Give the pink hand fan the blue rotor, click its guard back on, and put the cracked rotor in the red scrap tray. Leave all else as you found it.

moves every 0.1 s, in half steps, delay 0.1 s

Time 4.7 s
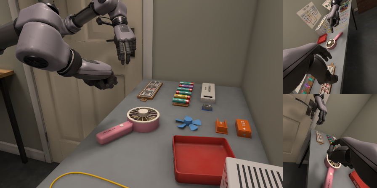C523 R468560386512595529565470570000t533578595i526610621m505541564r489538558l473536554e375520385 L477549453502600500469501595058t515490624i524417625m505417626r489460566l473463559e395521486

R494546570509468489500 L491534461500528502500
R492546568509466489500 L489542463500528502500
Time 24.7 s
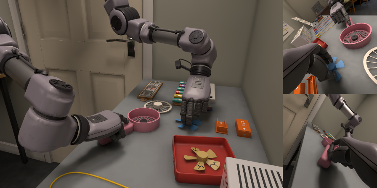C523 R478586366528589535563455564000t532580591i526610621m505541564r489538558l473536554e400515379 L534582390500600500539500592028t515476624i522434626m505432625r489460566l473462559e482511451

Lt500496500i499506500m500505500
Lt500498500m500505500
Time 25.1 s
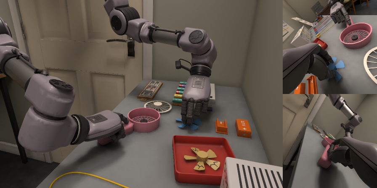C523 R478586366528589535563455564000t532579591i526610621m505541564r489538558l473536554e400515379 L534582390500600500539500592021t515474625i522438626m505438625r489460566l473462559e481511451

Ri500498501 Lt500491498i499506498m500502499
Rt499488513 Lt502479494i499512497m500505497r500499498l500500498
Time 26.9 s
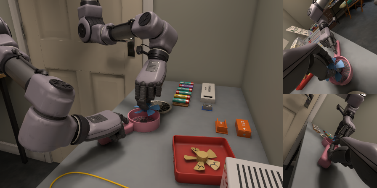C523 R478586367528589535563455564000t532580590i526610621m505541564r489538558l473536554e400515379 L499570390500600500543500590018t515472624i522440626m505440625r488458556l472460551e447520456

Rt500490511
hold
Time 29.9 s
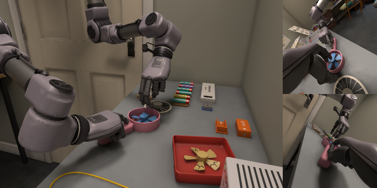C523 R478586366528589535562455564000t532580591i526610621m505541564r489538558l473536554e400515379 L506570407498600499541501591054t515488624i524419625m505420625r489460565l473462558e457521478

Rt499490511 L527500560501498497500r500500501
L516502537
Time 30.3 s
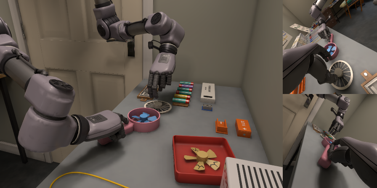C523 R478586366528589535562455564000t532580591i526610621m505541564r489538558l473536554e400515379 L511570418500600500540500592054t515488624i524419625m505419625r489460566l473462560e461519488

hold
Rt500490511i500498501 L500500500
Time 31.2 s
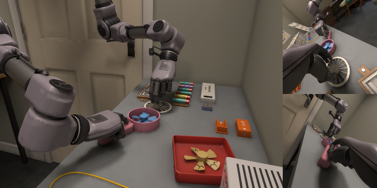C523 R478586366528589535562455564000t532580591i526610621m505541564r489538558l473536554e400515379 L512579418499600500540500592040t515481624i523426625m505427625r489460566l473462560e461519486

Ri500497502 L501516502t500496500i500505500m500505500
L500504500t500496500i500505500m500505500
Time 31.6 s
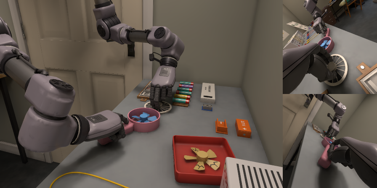C523 R478586366528589535562455564000t532580591i526610622m505541564r489538558l473536554e400515379 L512582418500600500540500592030t515477624i522432625m505433625r489460566l473462560e461519485

Ri500498501 Lt500501500i499506500m500502500
Lt501489498i500505499m500505498r500500499l500500499
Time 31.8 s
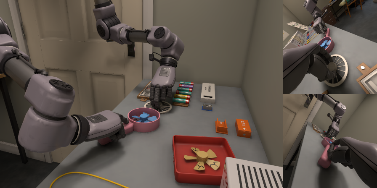C523 R478586366528589535562455564000t532580591i526610622m505541564r489538558l473536554e400515379 L512582418500600500540500592028t515477625i522434626m505435626r489460566l473462560e461519485

Lt502476493i499510496m500509495r500500497l500500497
Rt499489512i500499500 Lt504466488i499513495m500513494
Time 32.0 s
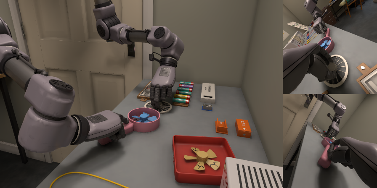C523 R478586366528589535562455564000t532580591i526610622m505541564r489538558l473536554e400515379 L512582418500600500540500592027t515477624i522435626m505436625r489460565l473462559e461519485

Lt503469489i499514495m500513494r500500497
Lt503469489i499516495m500515494r500500497l500500498
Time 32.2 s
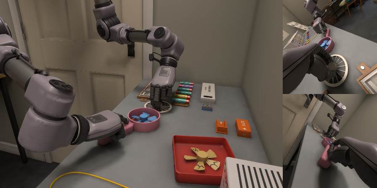C523 R478586366528589535562455564000t532580592i526610622m505541564r489538558l473536554e400515379 L512582418500600500540500592024t515474624i522435625m505436625r489460563l473462557e461519485

Ri500498500 L501498502l500500498
Rt499488511 L500490500r500500497l500500498
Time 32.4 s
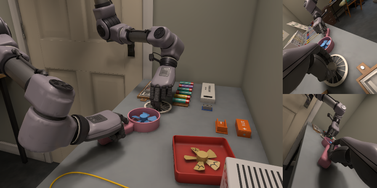C523 R478586366528589535562455564000t532580592i526610621m505541564r489538558l473536554e400515379 L512582418500600500540500592024t514474624i522435625m505436625r489460561l473462556e461519485

L500476500t504473491i499515496m500513495r500499497l500500498
L499454498t503479494i499512497m500511496l500499498
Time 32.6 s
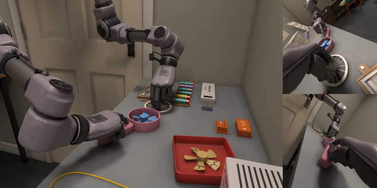C523 R478586366528589535562455564000t532580592i526610621m505541564r489538558l473536554e400515379 L512580418500600500540500592024t514474624i522435625m505436625r489460560l473462555e461519486

Ri500498501 L495438493r500499497l500499498
Ri500497501 L484446468501502504500i499512496r500499498l500499498
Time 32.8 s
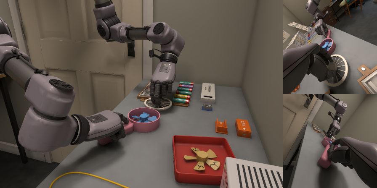C523 R478586366528589535563455564000t532580591i526610621m505541564r489538558l473536554e400515379 L512575418500600500540500592025t515475624i522435626m505436625r488459558l473462553e461519487

L470464438502502506500t503475492i499513495m500512495l500499498
Ri500498501 L462482416503502507500t503472491i499515495m500513495r500499499
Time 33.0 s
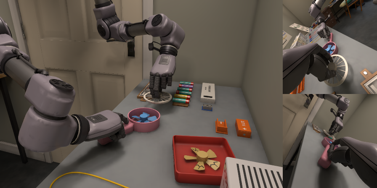C523 R478586367528589535562455564000t532579591i526609621m505541564r489538558l473536554e400515379 L510569414499600501541500591025t515475624i522435626m505436625r488458557l473461552e459520480

Ri500498501 L459494413505502507500r500499499l500499499
Ri500498501 L463500418505504507500
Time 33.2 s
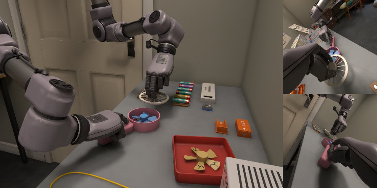C523 R478586366528589535562455564000t532579591i526610621m505541564r489538558l473536554e400515379 L505568404496600502541500591024t515475624i522435625m505436625r488458556l472460551e455521468

Ri500498501 L468500431502504506500
Rt500489512 L477498451501502504500
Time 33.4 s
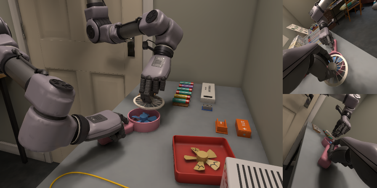C523 R478586366528589535563455564000t532579591i526610621m505541564r489538558l473536554e400515379 L501568396493600503543500590024t515474624i522435625m505436625r488457556l472460551e452521459

Ri500499501 L485500471
L492500486
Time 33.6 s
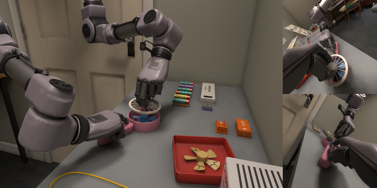C523 R478586366528589535563455564000t532579591i526610622m505541564r489538558l473536554e400515379 L499568391492600504543500590024t515474624i522435625m505436625r488457556l472460551e451520455

hold
Ri500499500
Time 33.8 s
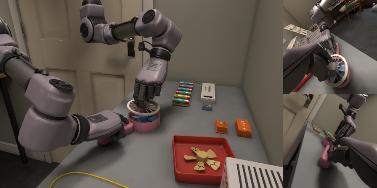C523 R478586366528589535562455564000t533579592i526610622m505541564r489538558l473536554e400515379 L499568390492600504543500590024t515474624i522435625m505436625r488457556l472460551e451520455

Ri500500499
L501502502
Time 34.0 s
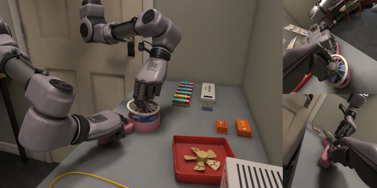C523 R478586366528589535562455564000t533579592i526610621m505541564r489538558l473536554e400515379 L499568390492600504543500590024t515474624i522435625m505436625r488457556l472460551e451520455

Ri500499500 L501510502
L499520503499500503500
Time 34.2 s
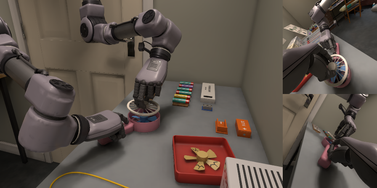C523 R478586366528589535563455564000t533580592i526610621m505541564r489538558l473536554e400515379 L499568390492600504543500590024t515474624i522435625m505436625r488457556l472460551e451520455

Ri500498501 L499524503
Rt499488511 L501520502
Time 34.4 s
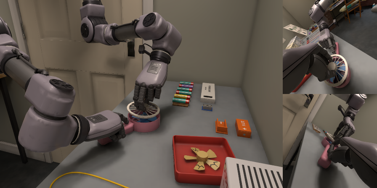C523 R478586366528589535563455564000t533580592i526610621m505541564r489538558l473536554e400515379 L499571390491600503543501590024t515474624i522435625m505436625r488457556l472460551e451520456

L504514499499500498500
L506508498499500496500
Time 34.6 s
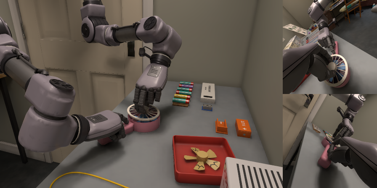C523 R478586366528589535563455564000t533580591i526610621m505541564r489538558l473536554e400515379 L499573390492600503543501590024t515474624i522435625m505436625r488457556l472460551e452520456

L502506499499500496500
L500506500498500494500
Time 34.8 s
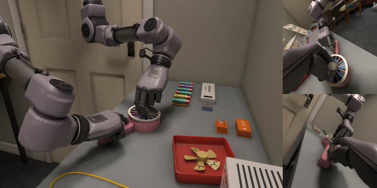C523 R478586366528589535563455564000t532579591i526610621m505541564r489538558l473536554e400515379 L499573390493600502543501590024t515474624i522435625m505436625r488457556l472460551e452520456

L498506501495500493500
L498506501495500493500
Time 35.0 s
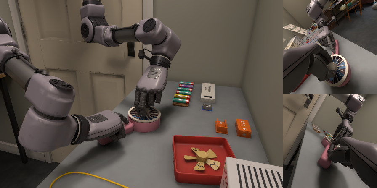C523 R478586366528589535563455564000t532580591i526610621m505541564r489538558l473536554e400515379 L499574390495600501543501590024t515474624i522435625m505436625r488457556l472460551e450520456

Ri500499501 L499506503497500493500t503474491i499514495m500512495
L497504503498500494500t502479493i499512496m500510496
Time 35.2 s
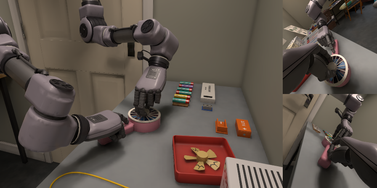C523 R478586366528589535563455564000t532579591i526610621m505541564r489538558l473536554e400515379 L499574390498600500543501590024t515474624i522435625m505436625r488457556l472460551e449520457

L499504503t502476492i499514495m500511495
Lt503473491i499515495m500513495
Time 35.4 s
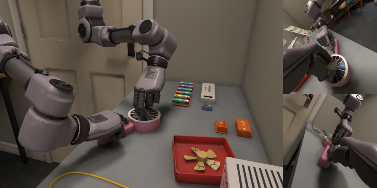C523 R478586366528589535563455564000t532579591i526611621m505541564r489538558l473536554e400515379 L499575390499600499543501590024t515474624i522435625m505436625r488457556l472460551e448521457

Ri500499500 Lt503470489i499517494m500514494
Ri501500500
hold
Ri500499500 L499512503
Rt499489512i500499500 L499520503
L499526503500500500500
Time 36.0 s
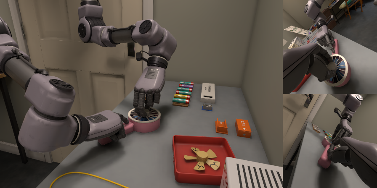C523 R478586366528589535563455564000t532579591i526610621m505541564r489538558l473536554e400515379 L499575390499600499543501590024t515474624i522435625m505436625r488457556l472460551e448520457

L499532503
L499532503
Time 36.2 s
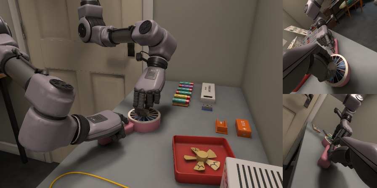C523 R478586366528589535563455564000t532579591i526610621m505541564r489538558l473536554e400515379 L499575390500600499543501590024t516475624i522435625m505437625r488457556l472460551e448520457

hold
L500524504
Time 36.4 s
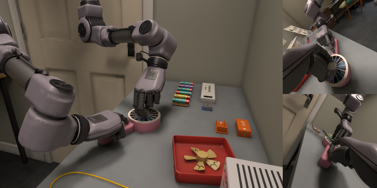C523 R478586366528589535563455564000t532580591i526610621m505541564r489538558l473536554e400515379 L499575389500600500543501590024t516475624i522435625m505437625r488457556l472460551e448520456

L500514504
L500504504
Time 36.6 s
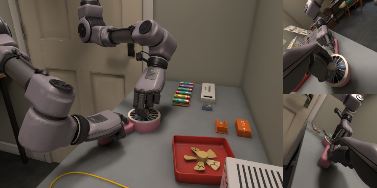C523 R478586366528589535563455564000t532580591i526610621m505541564r489538558l473536554e400515379 L499575390499600500543501590024t516475624i522435625m505437625r488457556l472460551e448520456

L500496504
hold
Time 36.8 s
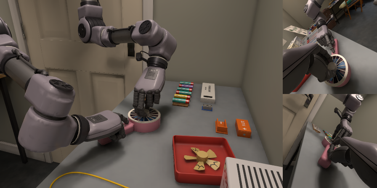C523 R478586366528589535563455564000t532580591i526611621m505541564r489538558l473536554e400516379 L499575390499600499543501590024t515474624i522435625m505436625r488457556l472460551e448521457

L501496502
Rt500488511i500498501
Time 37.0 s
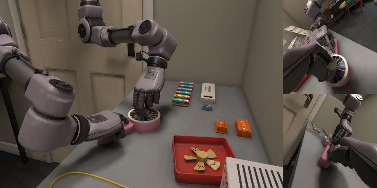C523 R478586366528589535563455564000t532580591i526610621m505541564r489538558l473536554e400515379 L499575390499600499543501590024t515474624i522435625m505436625r488457556l472460551e448521457

hold
R496512501t500487513 Lt502477493i499512496m500511495
R499496503 L501498502t501492499i500504499m500504499
R501480502t500489511 L501500502t500501500i500499500m500499500
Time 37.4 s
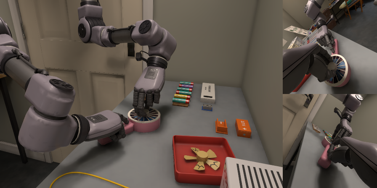C523 R478585367528589535563455564000t532578593i526610622m505541564r489538558l473536554e399516380 L499575390499600499543501590025t515474624i522434625m505436625r488457556l472460551e448521457

R500468500t500491509i500500499
R500464500t500499501i500501499 Lt500501500
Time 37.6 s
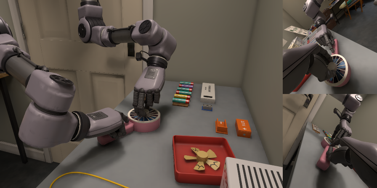C523 R478583367528590534563456564000t532570602i526609622m505541564r489538558l473536554e398516382 L499575390499600499543501590027t515476624i522433625m505434626r488457556l472460551e448521457

R500468500t500506495 Li500499500m500499500
R497472497t500508493 L498496501t500502500i500497500m500497500
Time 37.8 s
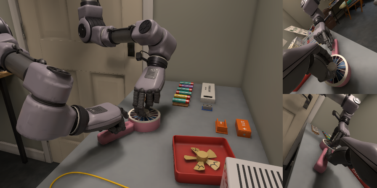C523 R478579367528590534563456564000t532569603i526609621m505541564r489538558l473536554e397517383 L499575390499600499543501590029t515477624i522433625m505434625r488457556l472460551e448521457

R489460487t500508493 L498484501t500505500i501493500m500491500r500501503l500501502
R479444478 L501468502t500508500i501491500m500490500r500501505l501502505
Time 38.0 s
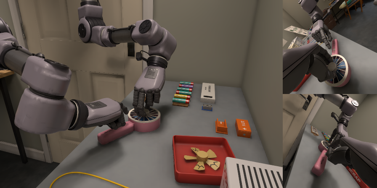C523 R478575366528590534563456564000t532574598i526610621m505541564r489538558l473536554e396517384 L499574390499600499543501590031t515478624i522431625m505432625r488457556l472460551e448521457

R470438471 L505444509t500509500i501489500m500489500r500501506l501503506
R469446469 L510424520t500509500i501490500m500490500r500501506l500501505
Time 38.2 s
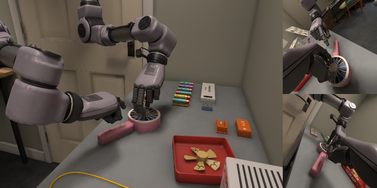C523 R475569363528590534563456564000t532577595i526610621m505541564r489538558l473536554e393518384 L499569390499600499543501590043t515482624i523425625m505425626r488458559l473462554e448521458

R475460473 L519418538r500501505l500500504
R483476483 L523426549r500501504
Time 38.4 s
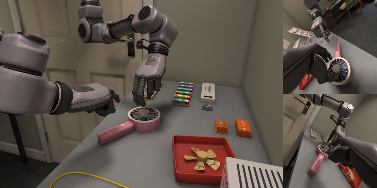C523 R472563360528590534563456564000t532578595i526610621m505541564r489538558l473536554e390519382 L500560393500600499543501590054t515488624i524418625m505419626r489459563l473462557e450521460

R493490494 L521446545
L513468529
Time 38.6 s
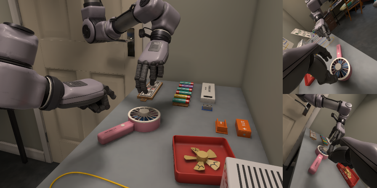C523 R470561358528590534563456564000t532578595i526610621m505541564r489538558l473536554e389519382 L503553399500600499543501590058t515490624i524417625m505417625r489459565l473462559e454521466

L505486513
L501498504
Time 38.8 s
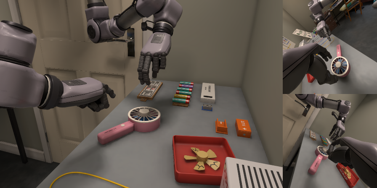C523 R470561358528590534563456564000t532578595i526610621m505541564r489538558l473536554e389519382 L504550401500600499543501590058t515490624i524417625m505417625r489460566l473462559e455521468

hold
hold
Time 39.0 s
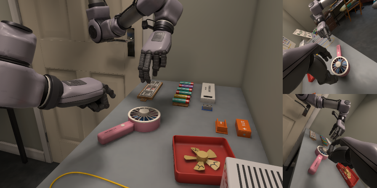C523 R470561358528590534563456564000t532578595i526610621m505541564r489538558l473536554e389519382 L504550401499600499543501590058t515490624i524417625m505417625r489460566l473462559e456521468

R500500500 L500500500
hold
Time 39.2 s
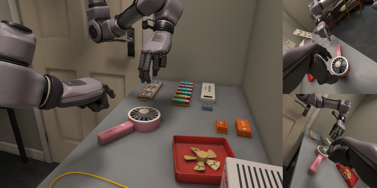C523 R470561358528590534563456564000t532578595i526610621m505541564r489538558l473536554e389519382 L504550401499600499543501590058t515490624i524417625m505417625r489460566l473462559e456521468

hold
hold
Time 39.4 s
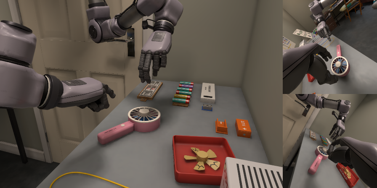C523 R470561358528590534563456564000t532578595i526610621m505541564r489538558l473536554e389519382 L504550401499600499543501590058t515490624i524417625m505417625r489460566l473462559e456521468

hold
hold
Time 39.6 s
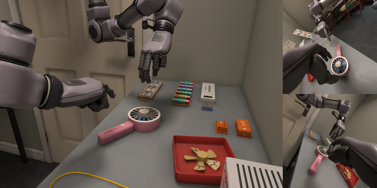C523 R470561358528590534563456564000t532578595i526610621m505541564r489538558l473536554e389519382 L504550401499600499543501590058t515490624i524417625m505417625r489460566l473462559e456521468

hold
hold
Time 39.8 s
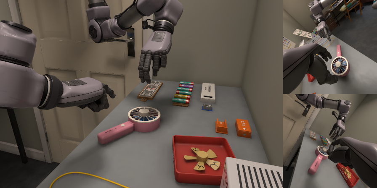C523 R470561358528590534563456564000t532578595i526610621m505541564r489538558l473536554e389519382 L504550401499600499543501590058t515490624i524417625m505417625r489460566l473462559e456521468

done
